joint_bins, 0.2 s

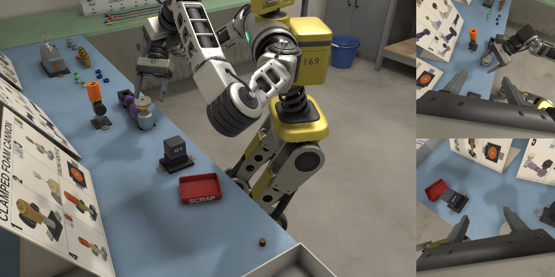R joints 49 20 -46 113 -119 82 -2, 431 42 149, 23 65 -72, 94 -33 0, 77. L joints 93 64 -51 126 -72 80 14, 370 148 344, 40 -55 -73, -81 -58 0, 76. Torso joints 382. Base. Camera 241 1088 680, 0 -83 -56, -100 2 -4

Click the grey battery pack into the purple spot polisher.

133 116 119 115 139 126 107 178 132 126 130 125 132 133 130 177 128 128 128 128
